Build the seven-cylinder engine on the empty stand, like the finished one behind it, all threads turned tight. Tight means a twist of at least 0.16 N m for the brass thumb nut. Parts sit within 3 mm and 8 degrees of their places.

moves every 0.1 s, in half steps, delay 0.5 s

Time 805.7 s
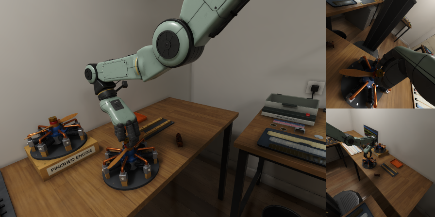C522 R463585387495600505568507427028t520532649i531579650m508579650r487549580e510503357

R498500500500536500500t502519495i499494497m499494497r500500496
R500500500500552500500t502519495i499492498m499492497
R500500498500570500500r500500497
R500500498500582500500i498492498r500500497
R500500498500586502500r500500497
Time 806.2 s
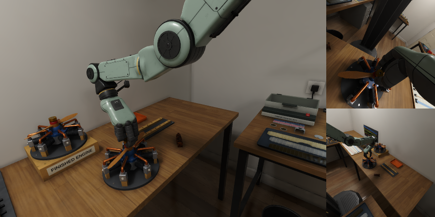C522 R463585387496600505562507422023t519533649i531573650m508576650r487549580e511504357

R498500498500588502500r500500497
R498500498500588502500r500501497
R498500500500588502500
R498500500500588502500r500501497
R498500500500588500500
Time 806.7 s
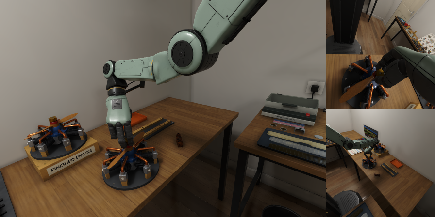C522 R463585387500600507505507400020t519535648i531573650m508576649r487549574e519508359

R498500500500584500500
R498500500502580500500r500501498
R498500500502576500500
R498500500502572502500
R498500500502568502500
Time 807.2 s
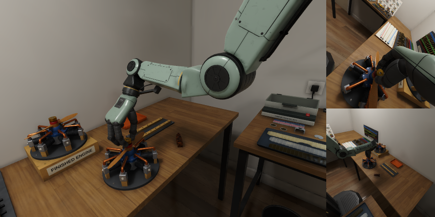C522 R463585387505600505428507431020t519535648i531573650m508576649r487550569e537521349

R498500502502564500500
R498500502502560498500
R500500502502558500500
R500500502502558500500
R500500502500558500500
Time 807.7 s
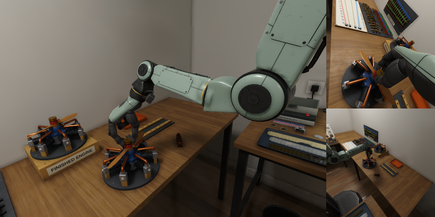C522 R463585387507600500400507498020t519535648i531573650m508576649r487551567e551529335

R500500502500558500500
R500500502500556498500
R500500502500556498500
R500500502502560500500
R500500502502562500500
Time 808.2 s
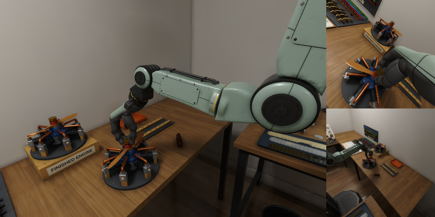C522 R463585387506600496415507553020t519535648i531573650m508576649r487551567e557531327

R500500502500562500500
R500500502498564498500
R502500502498568498500
R502500502500574498500
R502500500500578498500
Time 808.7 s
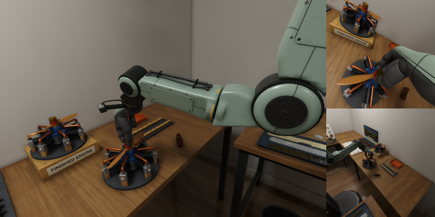C522 R463585387503600494456506590020t519535648i531573650m508576649r487551567e555531325

R502500500498582500500
R502500500498584500500
R502500500498584498500t504518495r500501500
R502500500498584498500
R502500500498576498500
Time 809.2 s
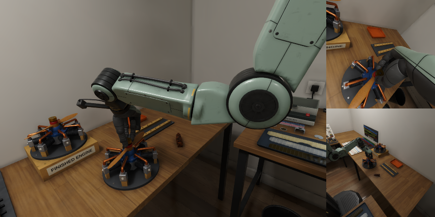C522 R463585387498600494521506598020t519535648i531573650m508576649r487551567e544528328

R502500500496562498500
R502500500496546500500
R502500500498530500500
R502498500498516500500
hold
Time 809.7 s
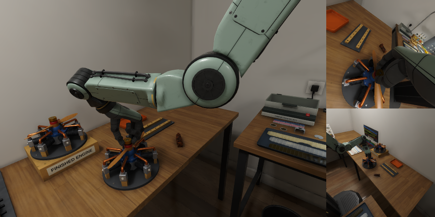C522 R463586387493600498584507554020t519535648i531573650m508576649r487552567e524520335

R500500500
hold
Rt503517495
Rt501508498i499496499m500497499
R500500500500498500500t499500500i500501500m500500501
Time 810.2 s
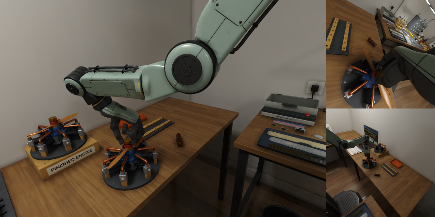C522 R463585387493600499597507524020t519535648i531573650m508576649r487552567e516514341

R500500500500496500500t500499500m500501500
R502500500498494500500i500501500
R500500500498492500500t501500500m500501500
R500500500500486500500t500499500i500502500m500502500
R500500500502472500500t500495500i500506500m500506500r500499501
R500500500500456500500t500494500i500508500r500498506
R500500500500438500500t500496500r500497508
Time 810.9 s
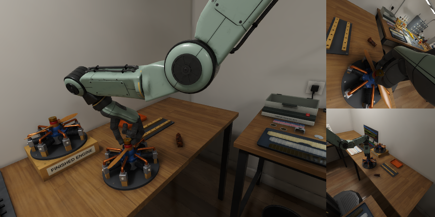C522 R463585387493600499596507526023t519534649i531575650m508577650r487552567e516514341

R500500500500424500500t500500499i500503500r500497508
R500500500500418500500t500502500r500499506
R498500500502416502500r500500504
R498500500502416502500
R498500498500418502500
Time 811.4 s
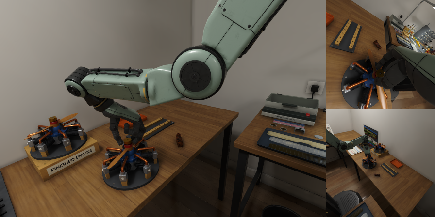C522 R463586387494600496588507547033t519529649i531580650m508582650r487551569e521517338

R498500498500422502500r500500501
R500500500500428502500
R500500500500432502500
R498500500500436502500
R498500500500438502500
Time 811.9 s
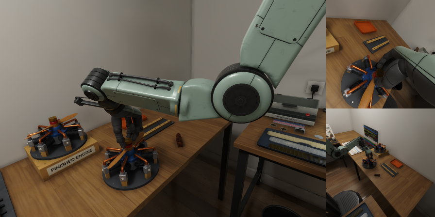C522 R463585387499600493530507595035t520529649i531583650m508583650r487548579e539527329

R500502500500440502500
R500500498500442502500
R500500498500444500500
R498500500500444500500
R498500500498444502500
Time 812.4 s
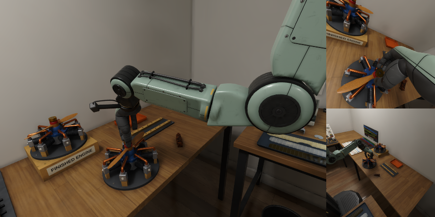C522 R463585387503600493462507592035t519529649i531583650m508583650r487548580e553530326

R500500500498442502500
R502500500500440500500
R502500500500440500500
R500500500500438500500
R500500498500436500500
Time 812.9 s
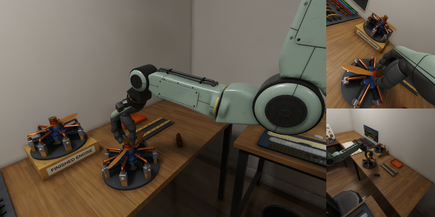C522 R463585387506600497419507558035t519530649i531583650m508583650r487548580e557531326

R500500500500432498500
R502500500500428498500
R500500500498422500500
R500500500498420498500
R502500500500416498500
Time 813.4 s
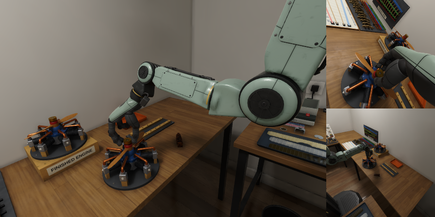C522 R463585387507600500400507504035t519530649i531583650m508583650r487548580e553529332

R502500500500412498500
R502500500500412498500
R502498500500412498500
R502500500500412498500
R502500500500410498500
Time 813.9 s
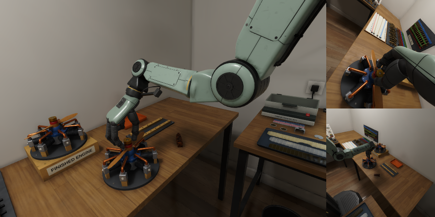C522 R463585387505600505422507437035t519530649i531583650m508583650r487548580e541524346

R502498500502410498500
R502498500502416498500
R502500500502430496500
R500500500502446496500
R500500502502464498500
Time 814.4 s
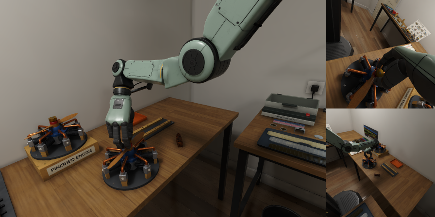C522 R463586387499600507495507400035t519530649i531583650m508583650r487548580e524512358

R500500500500480500500
R500498500500492500500
hold
R500500500
hold
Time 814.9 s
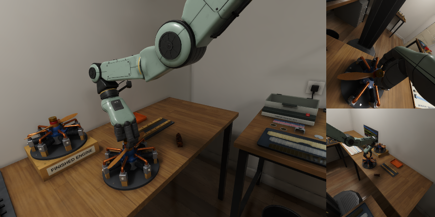C522 R463585387495600505562507422035t519530649i531583650m508583650r487548580e511503358

Rt500503500i500496500m500498500
Rt500505500i500494500m500495500
R502502500502504498500t500505500i500494500
Rt500505500i500494500m500495500
R500500498500504500500t500499500i500494500m500495500
R500500498500506500500t500499500i500494500m500495500
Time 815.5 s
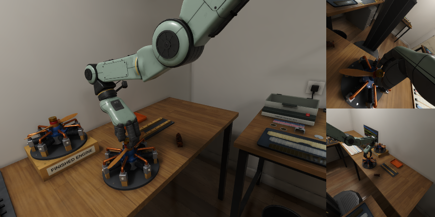C522 R463585387495600505569507428035t519530649i531583650m508583650r487548580e510503357

R500500500500508500500i500499499m500495500
R500500500500512500500t500504499i499496499m500499500
R500500500500520502500t501515496i498492497m500495497r500500498
R498500500500538502500t503522494i498488497m500492496r500500496
R498500500500556500500i498488496
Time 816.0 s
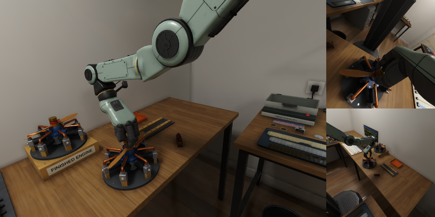C522 R463586387496600506567507426023t519533649i531575651m508576650r487548580e510503357

R498500500500572500500r500500496
R500500500500584502500t503522494i497487496m500491496r500500497
R500500500500588502500t503525492i497486495m499489495r500500497
R498500500500588502500t504528491i497485495m499488495r500501497
R498500500500588502500r500501497
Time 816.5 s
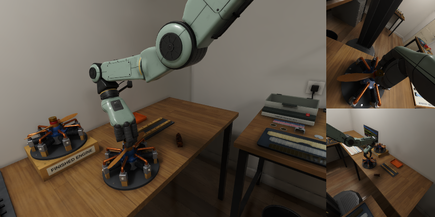C522 R463586387497600507552507415020t519534648i531573650m508574650r487549578e513505358

R498500500500588502500i497484495r500501497
R498500500500588502500i497484494r500501497
R500500500502588502500
R500500500502584500500
R500500500500580500500r500501499
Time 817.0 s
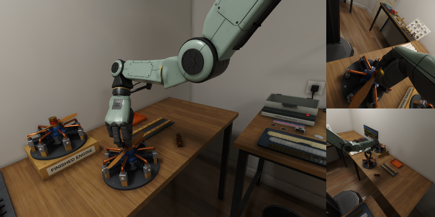C522 R463586387503600507477508403019t519535649i531573650m507573649r487549572e527514356

R500500502502574500500
R500500500502570500500
R500500500502566500500
R500500500502564500500
R500500500502560500500
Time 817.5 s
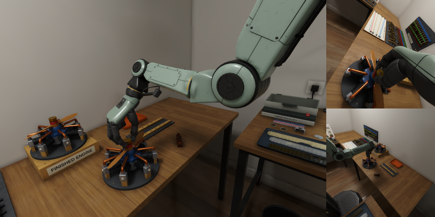C522 R463586387507600503412507453019t519535649i531573650m507573650r487550568e544525343

R500500500502558500500
R500500502500558500500
R500500502500558500500
R500500500502556498500
R500500500502556498500
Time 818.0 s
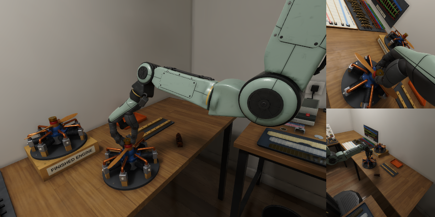C522 R463586387507600499402507518019t519535649i531573650m507573650r487551568e554530330

R502500500500558500500
R502500500500560500500
R502500500500560498500
R502500500500562498500
R502500500500566500500
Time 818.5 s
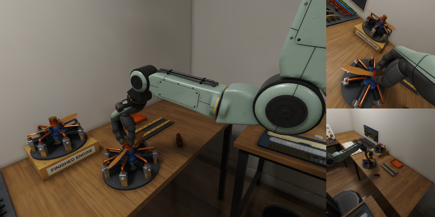C522 R463586387505600496426507567019t519535649i531573650m507573650r487551568e557531325

R502500500500570500500
R502500500498574500500
R502500500498578500500
R502500500500582498500
R502500500500584498500
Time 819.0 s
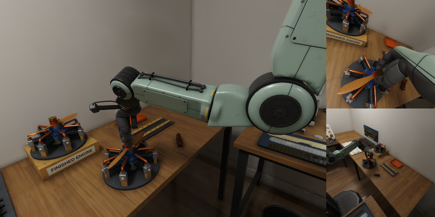C522 R463586387502600494475506597019t519535649i531573650m507573650r487551568e552530326

R502500500498584500500
R502500500498582500500
R500500500500572498500
R500500500500558498500
R500500500498542500500
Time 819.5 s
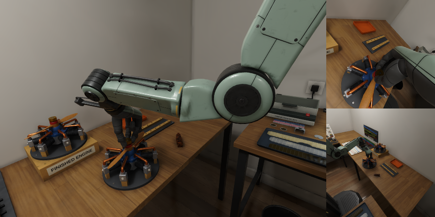C522 R463586387496600494546507588019t519535649i531573650m507573650r487551568e535525330

R500500500498526502500
R500500500500512502500t503522493i498487496m500491496
R500500500500504500500t502519494i498488496m500492496
hold
hold
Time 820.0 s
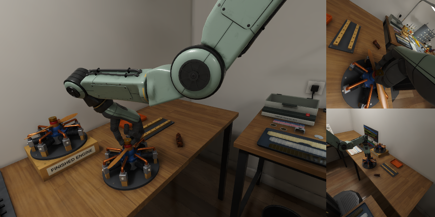C522 R463586387494600498593506536019t519535649i531573650m507573650r487551568e518515339

R500500500500498500500t502518495i497490497m500493497
R500500500500496500500t501508498i499495499m500497499
R500500500500496500500t500499500i501500500m500500501
R500500500500494500500m500501500
R500500500500488500500i500501500
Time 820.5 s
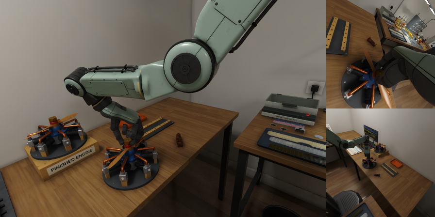C522 R463586387494600499597506524019t519535649i532573650m507573649r487551568e516513341

R500500500500482500500t500499500m500501500
R500500500500466500500t500498500i499502500m500502500
R500500502500448500500t500495500i499507499m500507500r500499502
R498500500500432500500t500495500i499509499m501509499r500498506
R498500500500422502500t500497500i499507500m501507500r500499506
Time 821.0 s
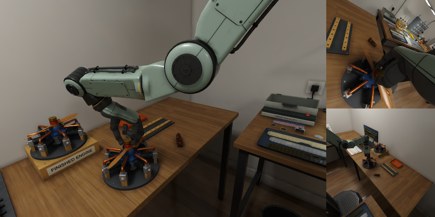C522 R463586387494600499596506528022t520533649i533574651m507574650r487551568e516514341

R500500500500418502500t500501500i500503500m501502500r500499507
R500500500500418500500r500499506
R498500500502420500500t500501500i500499500r500499505
R498500500502422502500
R498500500500424502500
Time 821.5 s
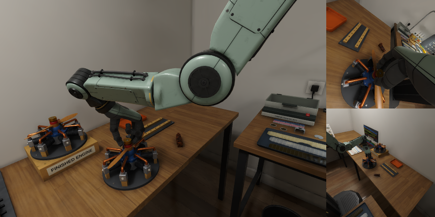C522 R463586387495600496577506563033t520529649i531581650m507581650r487550570e525520335

R500502500500428502500
R500502498500432502500
R500500500500436502500
R498500500500438502500
R498500498498440500500
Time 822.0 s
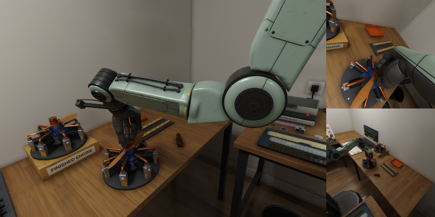C522 R463586387500600493511507599035t520529649i531583650m508583649r487548579e544528328

R500500498498442500500
R500500500500444502500
R500502500500444502500
R500500500500444500500
R500500500500444500500
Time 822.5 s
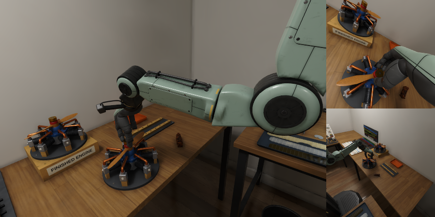C522 R463586387504600495448507585035t520529649i531583650m508583649r487549579e555531325

R500500500498448500500
R500500500498454500500
R500500500500466500500
R500500498500478500500
R500500500500488500500
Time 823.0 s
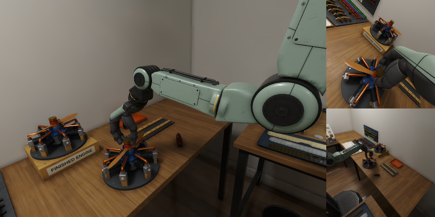C522 R463586387506600498411507545035t520529649i531583650m508583649r487549579e557531327

hold
hold
R502500500500504498500t500501500i500498500
Rt500504500i500495500m500496500
R500500498498504500500t500505500i500494500
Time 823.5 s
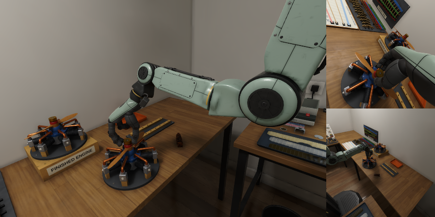C522 R463586387507600500401507509035t520529649i531583650m508583649r487549579e553530332

R500500498498506500500t500505500i500494500m500496500
R500500500500506500500t500505500i500494500m500496500
R500500500502504500500t500499500i500494500m500496501
R500500500500508500500i500499499m500496500
R500500500500516500500t500507498i499496498m500498499
